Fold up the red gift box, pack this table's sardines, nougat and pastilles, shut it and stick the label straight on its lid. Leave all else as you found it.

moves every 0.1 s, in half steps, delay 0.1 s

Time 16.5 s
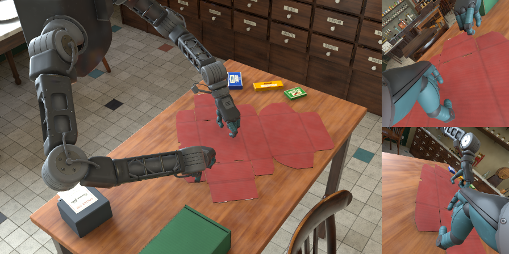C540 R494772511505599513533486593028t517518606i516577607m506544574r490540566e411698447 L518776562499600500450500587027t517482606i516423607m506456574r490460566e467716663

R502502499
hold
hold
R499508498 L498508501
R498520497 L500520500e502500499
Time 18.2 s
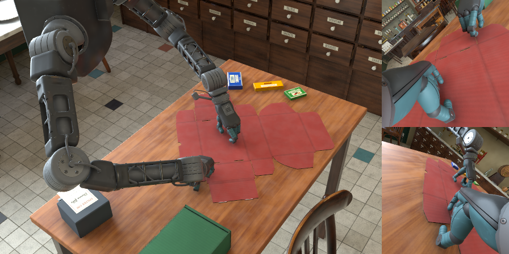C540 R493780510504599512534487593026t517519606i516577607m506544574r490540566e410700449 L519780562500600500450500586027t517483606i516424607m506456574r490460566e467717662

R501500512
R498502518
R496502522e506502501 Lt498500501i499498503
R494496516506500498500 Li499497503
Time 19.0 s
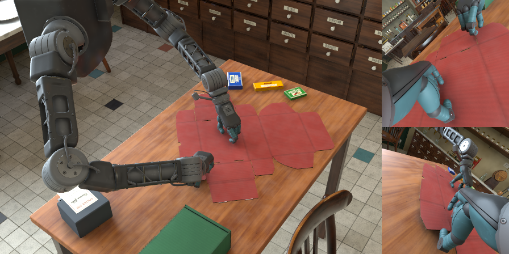C540 R493775513509597524533474591031t514514608i516577607m506544574r490540566e408701449 L519780561501600500450501586026t516482606i516426607m506456574r490460566e467717662

R493456522520500494500t504504498 Li499493503
R492454535512500496500t504504498
R491462547t504504498 Li499492503
R493478563
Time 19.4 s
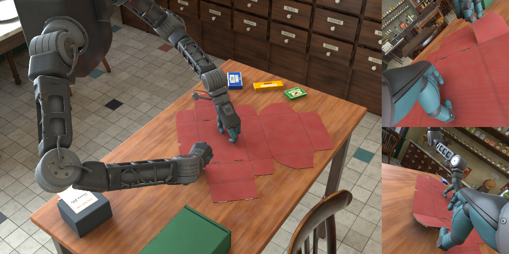C540 R493765518513594532532465588027t516518606i516577607m506544574r490540566e405699447 L519780561501600500449501586026t515483607i516426607m506456574r490460566e467717662

R494496579
R493514592501500502500e526524521 Li498492503
R491532596498500501500t499496502e531530525
R492544588491500504500t498494502 Li498492503
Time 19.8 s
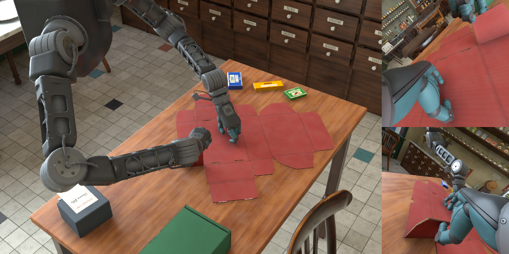C540 R492766534511594531532467589025t519520605i516577607m506544574r490540566e410702450 L519780561501600499450501586026t514481606i516424607m506456574r490460566e467717662

R492538569482500505500t498496501 Lt500502501i498492503
R495546552482500505500 Lt501503501
R494552538489500505500t498498500
R495538518494500502500
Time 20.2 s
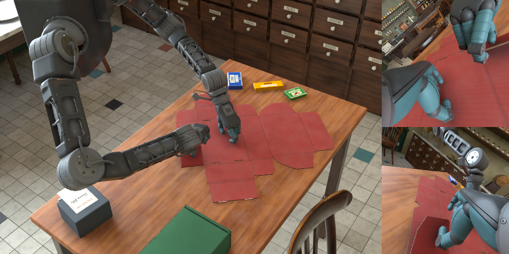C540 R491775545507598521533478592029t516517607i516577607m506544574r490540566e418708456 L519780561501600499450501587026t514481606i516424607m506456574r490460566e467717662

Rt499500500 Lt502504502i498492504
R496484488502500499500
R498456470509500499500 Lt503504501
R502440453511500498500
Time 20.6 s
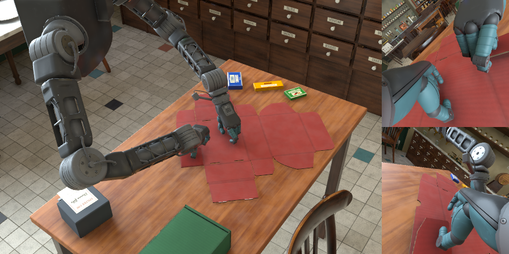C540 R491773543508597522533477592029t516517607i516577607m506544574r490540566e416706455 L519780561501600499450502587026t515481606i516423607m506456574r490460566e467717662

R503442444509500496500 Lt503505501
R502454436
R502462426500498500500t500501500 Lt503505501
R501454431491492504500
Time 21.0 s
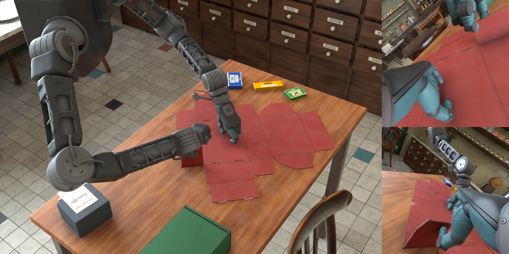C540 R492762530509596525532473591028t516517607i516577607m506544574r490540566e411698448 L519780561501600499450502587027t515482606i516423607m506456574r490460566e467717662

R501438448483484507500
R500450471485486506500 Lt503505501
R497480488 Lt504505501
hold
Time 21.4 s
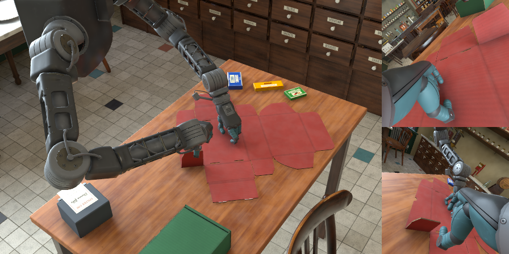C540 R493753522505598517525482595028t515518607i516577607m506544574r490540566e413692445 L519780561501600499450502587028t516483606i516423608m506456574r490460566e467717662

hold
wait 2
R496502501
R492502503 Li498494503
hold
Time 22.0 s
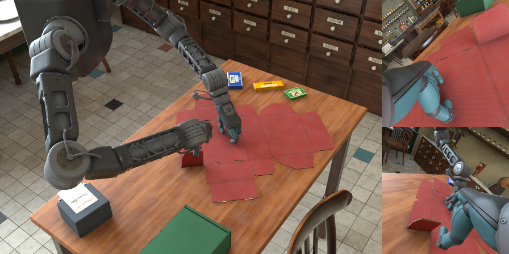C540 R492753522505598517526482595028t516518607i516577607m506544574r490540566e413692445 L519780561501600499450502587028t516482606i516423608m506456574r490460566e467717662

hold
hold
R539508493498500501500
R579516487498502501500
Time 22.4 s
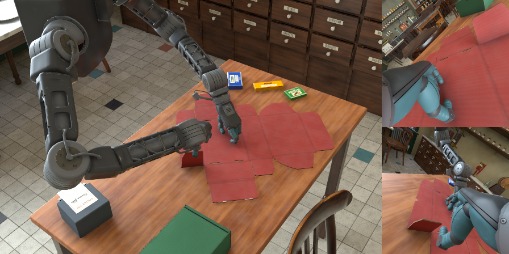C540 R495754522504599517526483595028t516518607i516577607m506544574r490540566e414693446 L519780561501600499450502587028t516482606i516423608m506456574r490460566e467717662

R602516486498504501500e569528537 Lt504505501
R598516484497506499500 Li499495503
R598516484497506499500
R596518485497506499500
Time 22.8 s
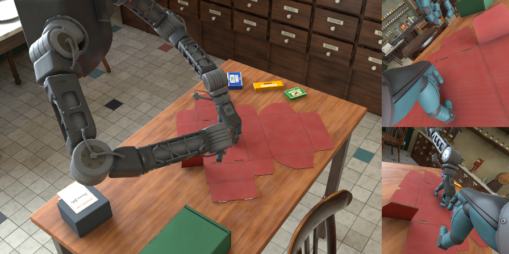C540 R517757519504599515529484594028t516518607i516577607m506544574r490540566e429699454 L520780561501600499450502587028t516483607i516423608m506456574r490460566e467717662

R598518484497504499500
R596520485496504501500 Lt503505501
R589536488496506501500
R579556487
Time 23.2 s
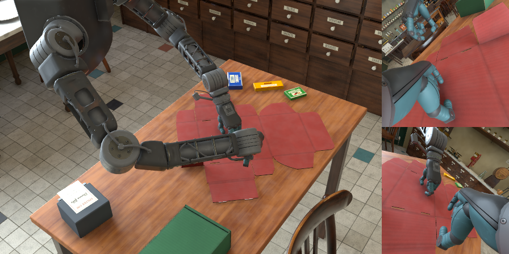C540 R537762516504599514532486594028t516518607i516577607m506544574r490540566e445701467 L520780561501600499450502587028t517483607i516423608m506456574r490460566e467717662

R555572489498504501500
R537578494
R515572497 Li498495503
R501558502
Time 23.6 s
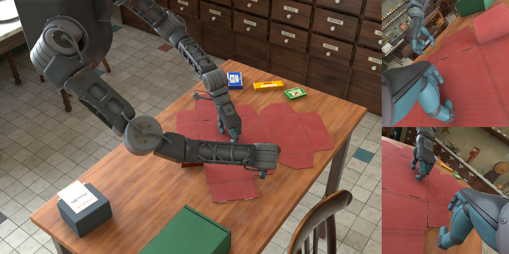C540 R547776514504599513533486593028t516518607i516577607m506544574r490540566e456702483 L520780561501600499450502587028t517483607i516423608m506456574r490460566e467717662

R495532506 Lt502504501i498496503
R494512516
R493506522t501500500
R493504522 Lt502504500
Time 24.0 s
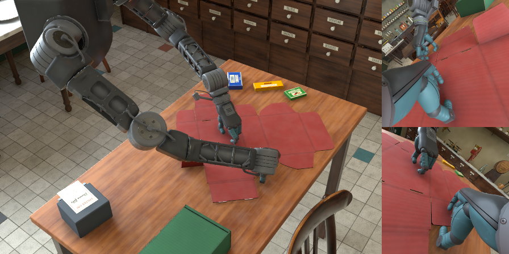C540 R547780517504599513534487593028t515518607i516577607m506544574r490540566e457703486 L520780561501600499450502587028t516483607i516423608m506456574r490460566e467717662

R493496515506500498500
R492488513514500495500e490504485
R491478511522500492500e485506481 Lt502503500i498495502
R492468513528500491500
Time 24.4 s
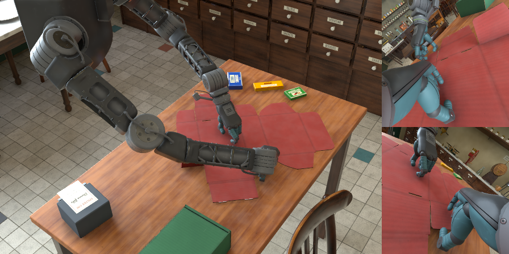C540 R547777518508598520533479592030t514516608i516577607m506544574r490540566e455704483 L520780561501600499450502587028t516484607i516424608m506456574r490460566e467717662

R491462518526500492500t503502498 Lt502502500
R490458528520500494500t503503498
R491460540t504503498
R490468553t504503498
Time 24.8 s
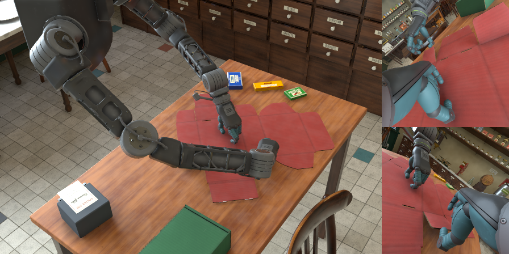C540 R547767521513594532531466588028t515517606i516577607m506544574r490540566e451705479 L520780561501600499450501587028t516483607i516424608m506456574r490460566e467717662

R492484569
R492502583 Li499495502
R490522594501500502500t500499500
R485540595495500503500t499496502 Lt502502500
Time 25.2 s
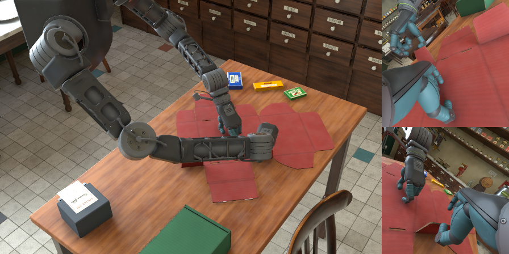C540 R546764534512594531531466589024t519521605i516577607m506544574r490540566e451707481 L520780561501600499450501587028t516483606i516423608m506456574r490460566e467717662

R486542582489502505500t499496501e514506531
R493540563482500505500t499497501e522494531 Lt502503501
R494552548483500507500t499498500
R493554536489500505500t499498500
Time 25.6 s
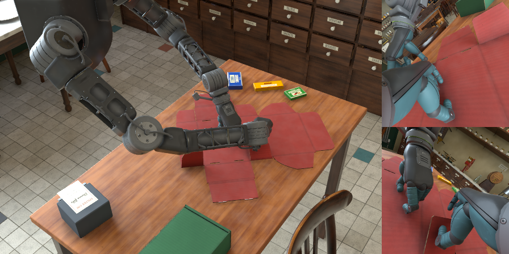C540 R545773549507597521533477592028t517517606i516577607m506544574r490540566e455707489 L520780561501600499450502587028t516482606i516422607m506456574r490460566e467717662

R492534517t499499500 Lt502503501
R494508502t499499500 Li499497503
R496482483503500498500
R498456465508500497500 Li499498503
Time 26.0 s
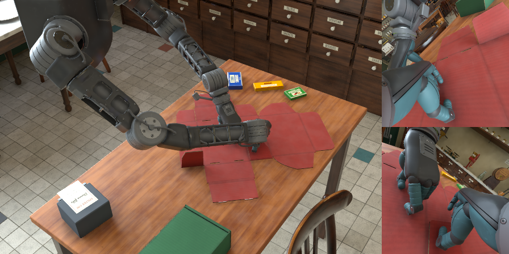C540 R545776550507598520533479592029t516517607i516577607m506544574r490540566e455708490 L519780561501600499450502587028t516482606i516422607m506456574r490460566e467717662

R501440448511500498500
R500444444508500497500 Lt502503501
R502456436t500501500 Lt502503501
R501464427500498500500
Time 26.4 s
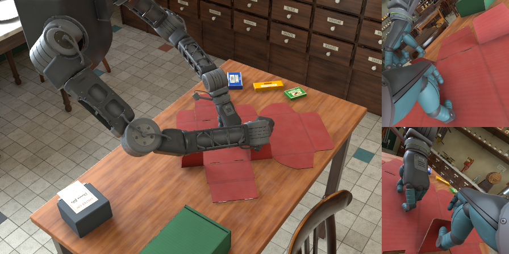C540 R546764538509596524533474591029t516517607i516577607m506544574r490540566e452705481 L520780561501600499450502587028t516483606i516423608m506456574r490460566e467717662

R501450434491490504500e511462466
R499438452483484507500e524450471
R497454475485486506500 Li499498502
R494486492
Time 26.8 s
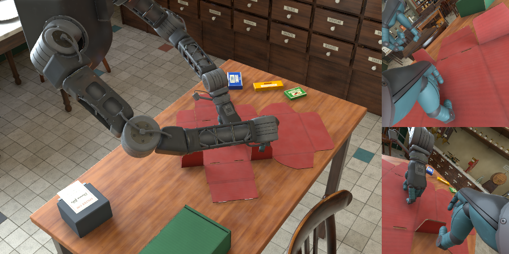C540 R546753527505598517526483595028t516517607i516577607m506544574r490540566e455698475 L520780561501600499450502587028t516483606i516423608m506456574r490460566e467717662

hold
hold
R475510464500494500500
R453518428498490501500 Li499498502
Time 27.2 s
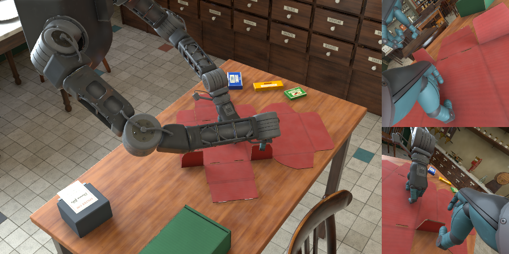C540 R545754525504599516523483596028t516517607i516577607m506544574r490540566e454698474 L520780561501600499450502587028t516483606i516423608m506456574r490460566e467717662

R441524407498488501500
R444522412498486501500
R444524412498486501500
R444526412498486501500e466492465
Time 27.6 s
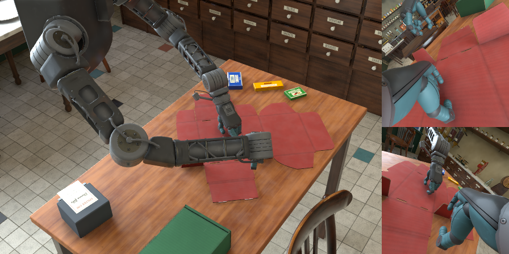C540 R533758506503599515515485598028t516517607i516577607m506544574r490540566e445698465 L520780561501600499450502587028t516483606i516423608m506456574r490460566e467717662

R446538418498486501500
R453554428498488501500
R465574449498492501500 Li499498502
R477580467498496501500
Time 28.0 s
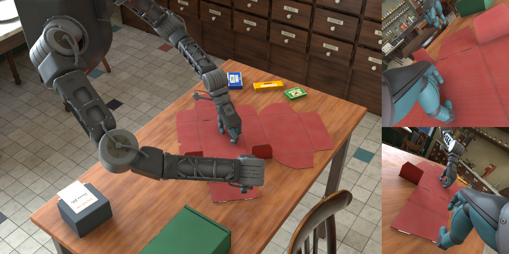C540 R524768491501599515506485599028t516517607i516577607m506544574r490540566e441699462 L520780561501600499450502587028t516483606i516423608m506456574r490460566e467717662

R487572487 Lt501502501
R492556498
R495532511 L488532508i499499502
R495512521 L489532505
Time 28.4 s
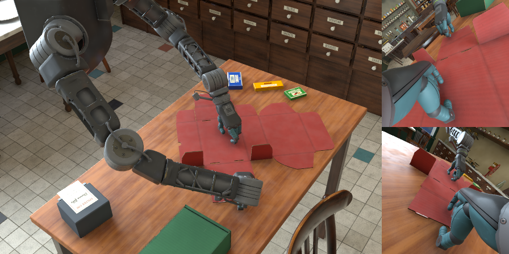C540 R523780489501599514506486599028t516518607i516577607m506544574r490540566e443702467 L520780561501600499450501587028t516483607i516423608m506456574r490460566e467717662

R492506527 L488532504
R492504527 L488534501
R492498517507498500500
R493488515513498501500 Lt501500500
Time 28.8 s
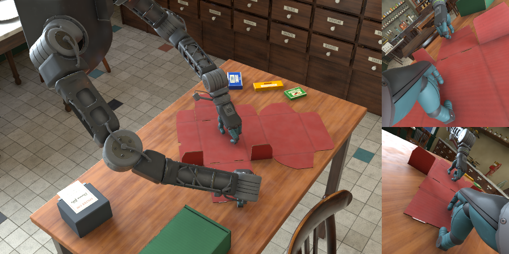C540 R523779493501599515505485599030t515515608i516577607m506544574r490540566e442703467 L520780561501600500450501586029t516484607i516425608m506456574r490460566e467717661

R493476515514500500500
R494464516513500501500t502504498 Li499497501
R493454522514500500500t502505497e489492481 L486534505t501499500i499496501
R493450529516500501500
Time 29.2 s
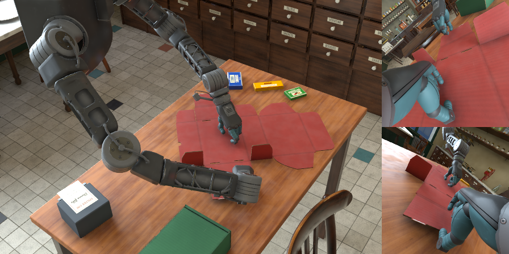C540 R523772494502597523505477597031t515514608i516577607m506544574r490540566e441702465 L520780561501600500450501586028t516484607i516424607m506456574r490460566e467717661

R491450543516500501500t502506497 L487532506t501499500
R489454558 L487532509t501499500i499497502
R487468577500500500500t502504498 Lt501499500
R486490582491500501500 L487532509
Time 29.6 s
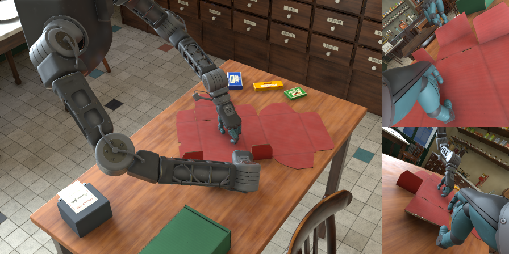C540 R522761503502596527505472596025t517520605i516577607m506544574r490540566e438701461 L520780561501600499450501586028t516483606i516423607m506456574r490460566e467717662

R487536555489498502500t501500499
R491576518492498503500t500497501 L488532508
R491602497492500503500
R496580498493502500500t499495501e514514524 Lt500501501
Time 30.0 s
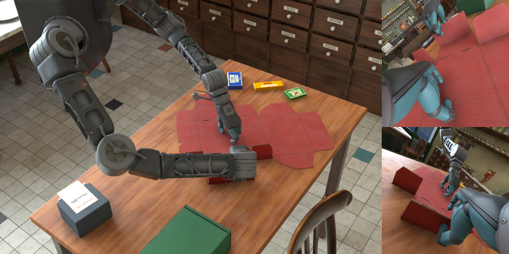C540 R521772508501598521505479598025t518520605i516577607m506544574r490541562e439704465 L519780561501600499450502586027t516481606i516422607m506456574r490460566e467717662

R495558513493500500500t499496501r500499504 Li499500503
R491540536t499497501 Li499500503
R490512531502500503500r500498503 Lt500501501
R491486516507502503500t499500500
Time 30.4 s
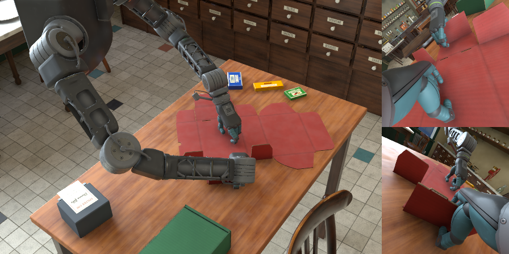C540 R521779512501598518505482598029t516516607i516577607m506544574r490541565e440706468 L519780561501600498450502586027t516482606i516422607m506456574r490460566e466717662

R494462512513502501500 Lt499502501i499501502
R492452517516502499500r500498502
R492446530516500499500
R489442544514500500500t500503499
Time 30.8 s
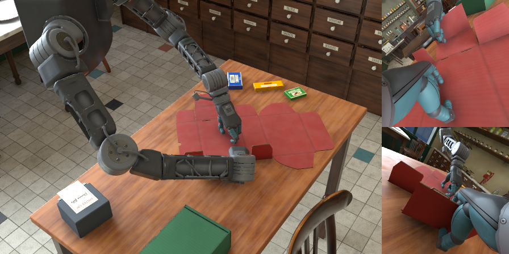C540 R521769514502596527505473596031t516514607i516577607m506544574r490541567e438705466 L520780561501600499450502586028t516483607i516423608m506456574r490460566e467717662

R489446561514500500500r500498501
R488458574513502501500t500505498 Lt498501501
R486474582510502500500e498508504
R485490581508500502500e502510511 Lt498500501
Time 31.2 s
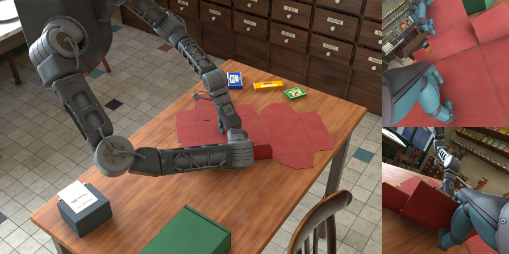C540 R520758525503594533505467594028t516517606i516577607m506544574r490541566e437705464 L520780561501600499449501586028t516483607i516424608m506456574r490460566e467717662

R492498530504500502500t499503499r500497501e501502502
R496496466499502503500 Li500500502
R502490428497502502500 Lt498501501
R505476426494502502500t500501499r501496500
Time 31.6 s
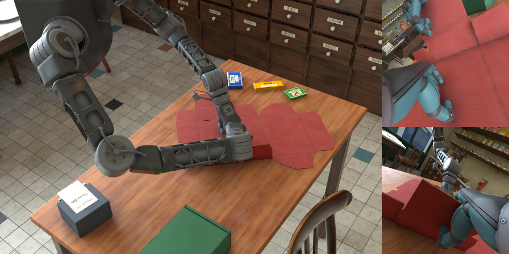C540 R519758523501594533504467594027t515519606i516577607m506544574r489541569e437704463 L519780561501600498449502586027t515482606i516423607m506456574r490460566e466717662

R507450439488504501500
R504434456482506502500 Lt498502501
R500428478480506502500t500499500r500501499 Li500501502
R499430488481506501500t500498501r500502499
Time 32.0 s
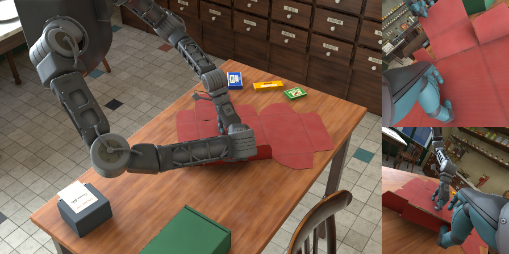C540 R521745513502597522507477597026t516519606i516577607m506544574r490538567e436697457 L519780561501600498449502586027t515482606i516423608m506456574r490460566e466717662

R498454494488504501500r500502499
Li500501502
Rr500501500
R497502502
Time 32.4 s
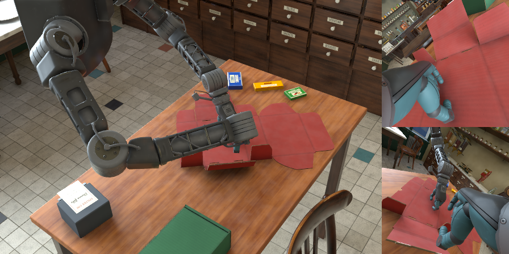C540 R521739512502598517509483598028t516518607i516577607m506544574r490540566e437694455 L519780561501600499449502586028t515483607i516423608m506456574r490460566e467717662

R497506507 L491526511
R494528533497504502500e503504505 L489498512
R490552560494510502500 L485468520
R488564578492514503500 L470456540497500499500t501500500i500502501
R493564578492514503500 L457466561495500496500t502499500i500500499
